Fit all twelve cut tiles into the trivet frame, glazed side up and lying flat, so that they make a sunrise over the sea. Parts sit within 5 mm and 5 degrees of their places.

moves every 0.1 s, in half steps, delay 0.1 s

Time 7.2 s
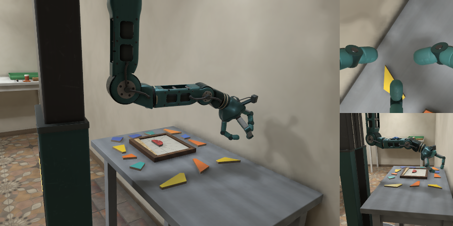C515 R572577467555583499433544440049t500466640i528516637m472516637e467530434

R486550530504496531500t500503500i494497497m506497497
R486550528503496532500t500500499i501500500m499500500
R484548526501496531500t500500498i502501501
R484546526499498531500
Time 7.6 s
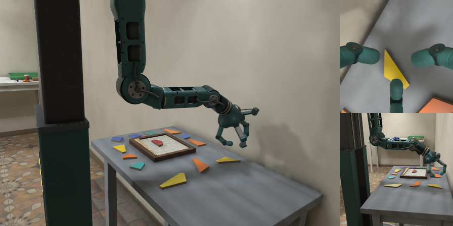C515 R568588474536593503427530439043t500468639i525514635m475514635e474530436

R483544528499498531500
R481544526497498533500
R481542523499498531500
R485532519498498526500
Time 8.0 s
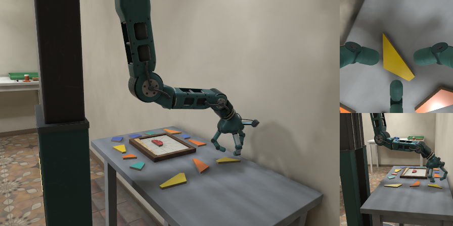C515 R564598479514599502423512437048t500468636i528516636m472516636e483529441

R488522513498500517500
R493512507498500509500
hold
hold
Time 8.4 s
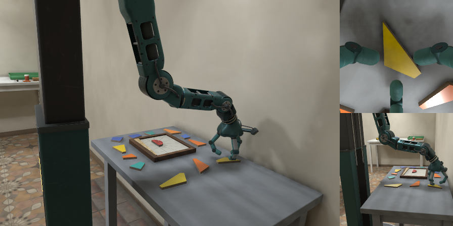C515 R561604482501600500422500437048t500468636i528516636m472516636e489528444

hold
R499506501
R499514504
R499518504
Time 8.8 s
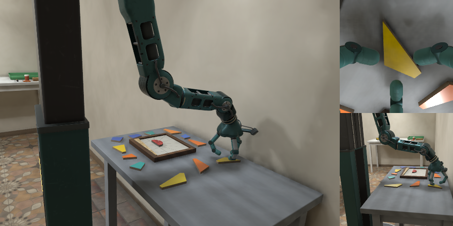C515 R561604482501600500422500437048t500468636i528516636m472516636e490528444

R500518500
hold
hold
R500500500
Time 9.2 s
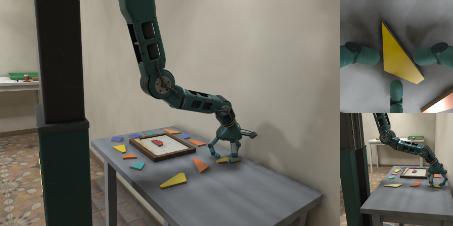C515 R561607482500600500422500437048t500468636i528516636m472516636e490528444

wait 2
R500502500
R500504500
R500506500
hold
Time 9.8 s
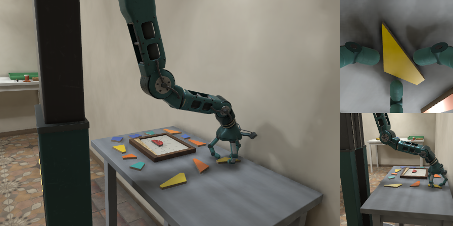C515 R560608482500600500422500437048t500468636i528516636m472516636e491527445

R500504500
R500506500
R500506500
R500506500
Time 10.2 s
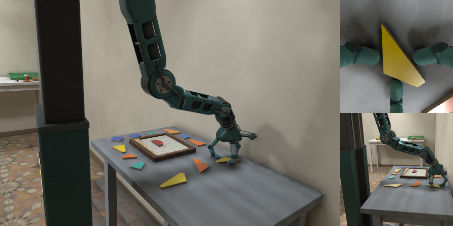C515 R561609482501600500422500437048t500468636i528516636m472516636e491527445

R500504500
R500506500
R500508500
R500500500m501500501
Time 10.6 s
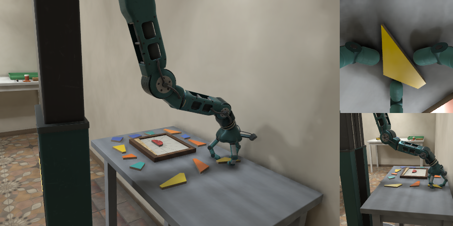C515 R561609483501600500422501437048t500468636i528516636m472516636e492527445

hold
hold
hold
hold
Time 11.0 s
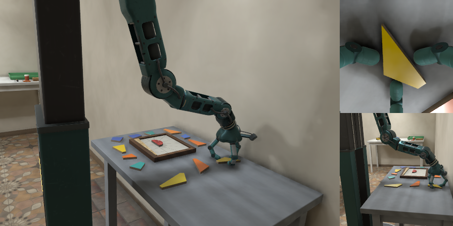C515 R561609483500600500422500437048t500468636i528516636m472516636e491527445

hold
R500496500
R501492499500500503500
R501492499
